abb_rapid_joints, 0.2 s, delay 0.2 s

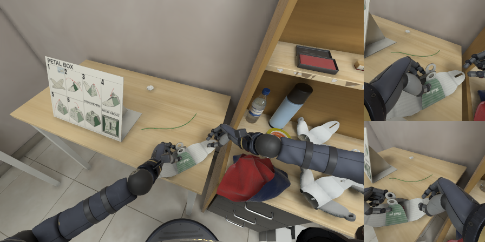R joints 41 64 -78 119 23 -24 97, 452 -133 94, 0 67 -74, 100 0 0, 5, tips 15 31 124, 16 60 125, 6 43 74, -10 40 65, -21 39 59. L joints 9 31 -58 119 -15 -53 109, 426 0 53, 23 -68 -69, -95 -32 -1, 16, tips 15 -26 124, 16 -69 125, 6 -43 72, -10 -41 64, -21 -39 58. Torso joints 748. Base. Head -3 52. Camera 125 -4 652, 62 -3 -79, -5 -100 0
T_ROB_R: MoveAbsJ [41.4,64.4,-77.7,119.4,22.6,-24.3,97.2], vmax, fine, tool0;
T_ROB_R: g_MoveTo 5.4;
T_ROB_R: Set_thumb [14.9,31.3,123.7];
T_ROB_R: Set_index [15.8,60.1,124.6];
T_ROB_R: Set_middle [5.8,43.2,74.4];
T_ROB_R: Set_ring [-9.5,40.1,65.5];
T_ROB_R: Set_little [-21.3,39.1,59.3];
T_ROB_L: MoveAbsJ [9.5,31.1,-57.8,118.6,-15.3,-53.0,108.9], vmax, fine, tool0;
T_ROB_L: g_MoveTo 15.5;
T_ROB_L: Set_thumb [15.2,-25.5,124.3];
T_ROB_L: Set_index [15.6,-68.8,125.4];
T_ROB_L: Set_middle [6.4,-43.4,71.8];
T_ROB_L: Set_ring [-9.6,-40.6,64.1];
T_ROB_L: Set_little [-21.5,-39.0,58.1];
Set_torso [747.8];
Set_base [0.0,0.0,0.0];
Set_head [-2.9,51.9];

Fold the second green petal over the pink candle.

T_ROB_R: g_MoveTo 5.0;
T_ROB_R: Set_thumb [15.1,31.3,124.2];
T_ROB_R: Set_index [15.0,61.5,125.1];
T_ROB_R: Set_middle [5.8,43.2,74.9];
T_ROB_R: Set_ring [-9.5,40.2,66.2];
T_ROB_R: Set_little [-21.3,39.1,60.0];
T_ROB_L: MoveAbsJ [17.6,35.9,-60.5,115.1,-2.2,-43.4,102.3], vmax, fine, tool0;
T_ROB_L: g_MoveTo 22.5;
T_ROB_L: Set_thumb [15.2,-20.5,124.3];
T_ROB_L: Set_index [15.5,-72.8,125.4];
T_ROB_L: Set_middle [6.4,-43.4,73.7];
T_ROB_L: Set_ring [-9.6,-40.6,66.1];
T_ROB_L: Set_little [-21.4,-38.8,58.3];
Set_head [-3.0,51.8];
